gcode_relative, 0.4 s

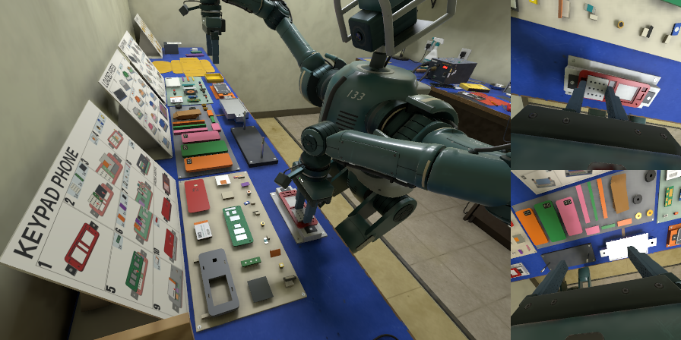R 433 -348 280, 0 0 -100, 0 -100 0, 110. L 312 222 37, -1 -1 -100, 2 -100 1, 36. Base. Camera 580 596 480, -27 -76 -59, -95 30 5

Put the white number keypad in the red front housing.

T2 G91 G1 X-0.1 Y-0.9 Z-2.2 A0.0 B0.0 C0.0 S34.5
